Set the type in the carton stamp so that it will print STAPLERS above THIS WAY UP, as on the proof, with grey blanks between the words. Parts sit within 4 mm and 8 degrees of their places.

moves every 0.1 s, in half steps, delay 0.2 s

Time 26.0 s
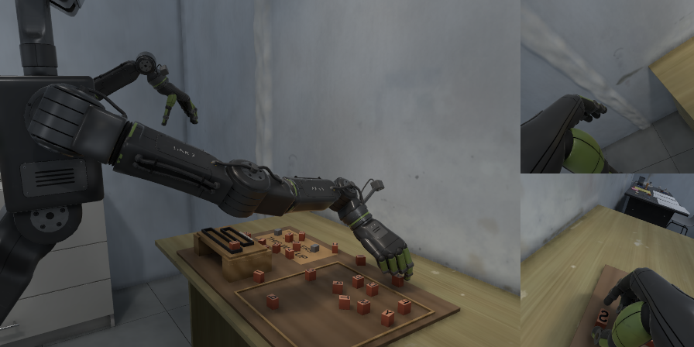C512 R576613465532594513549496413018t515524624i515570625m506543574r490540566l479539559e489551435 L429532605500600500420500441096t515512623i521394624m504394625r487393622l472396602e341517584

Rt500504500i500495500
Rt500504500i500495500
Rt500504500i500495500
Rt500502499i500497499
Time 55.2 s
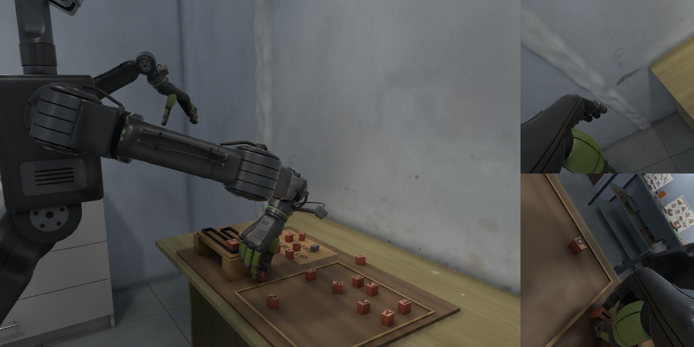C512 R496614472483598507439495421005t515531624i516558626m506544574r490540566l478539559e495543425 L429532605500600500420500441096t515512623i521394624m504394625r487393622l472396602e340516584

R499472497i501490497m500500497r500500497l501500498
R500472494500506500500m500500497l501500498
R502480488500516500500m500500497r500500497l500500498e506488483
R507488481500528500500e506492468
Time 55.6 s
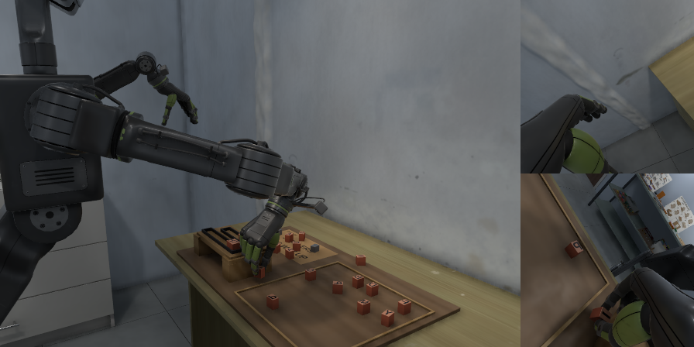C512 R496610472483598507438495421004t515532624i516558625m506544570r490540562l479539555e495541425 L429532605500600500420500441096t515512623i521394624m504394625r487393622l472396602e340516584

R512494473502542501500m500500497r500501497l500500498e505498453
R514500463500558500500e502502437
R516502457500568500500
R514504463500560500500m500500497r500501498l500501499
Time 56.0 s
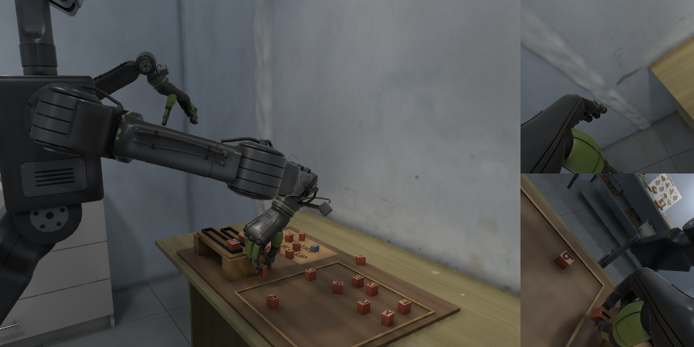C512 R499609467487598512416495445004t515532624i516558625m506544566r490540558l479539553e497540413 L429532605500600500420500441096t515512623i521394624m504394625r487393622l472396602e341516584

R511504470500548500500
R508504479502534501500
R505506487502520501500m500501499r500501499l500501499
R503510493500508500500
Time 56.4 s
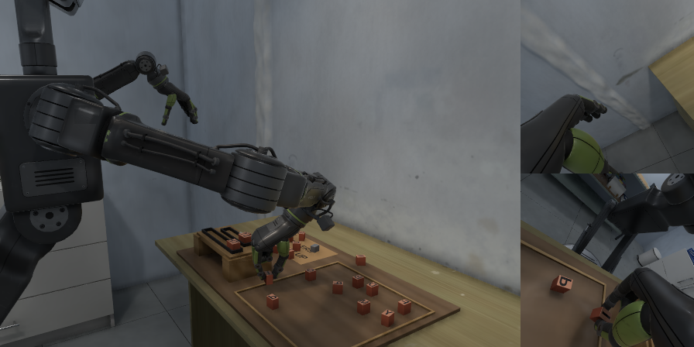C512 R502610461492599515403495478004t515532624i516558625m506544564r490541557l478540552e496541403 L429532605500600500420500441096t515512623i521394624m504394625r487393622l472396602e340516584

R501516496
R498516499500500500500r499501499l500501500
R498510499
R499504497
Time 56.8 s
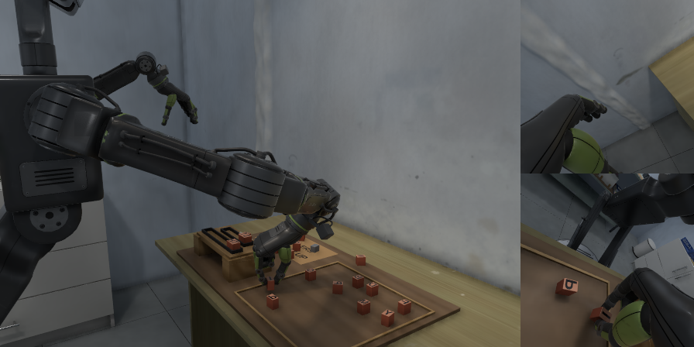C512 R502613460493599516401495484004t515532624i516558625m506545563r490542556l478541551e495542400 L429532605500600500420500440096t515512623i521394624m504394625r487393622l472396602e341516584

hold
hold
R501502498t500508498i501493498
Rt500503499i500497499
Rt500499500i500501500
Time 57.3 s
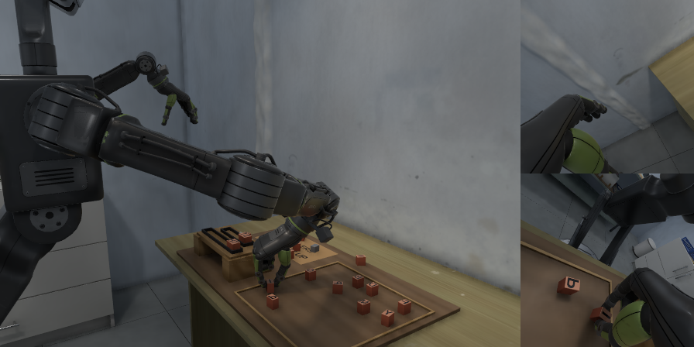C512 R502614460493599516401495484004t515532624i516558625m506545563r489543556l478542551e494543400 L429532605500600500420500441096t515512623i521394624m504394625r487393622l472396602e341516584

R499496497t500497500i499503500
R499490497t500495500i499505500
R499484497t500488500i499513499m500498503r500499504l501498503
R498480499t500493500i499511500m500499503l500499503
